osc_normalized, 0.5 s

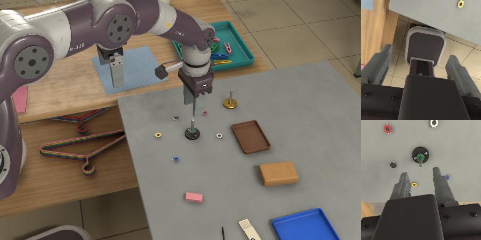R 575 -31 115, -1 0 -100, 1 -100 0, 40. L 400 106 195, 0 0 -100, 0 -100 0, 94. Camera 199 -712 850, 31 63 -71, 90 -44 1

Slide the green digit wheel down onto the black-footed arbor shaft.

done
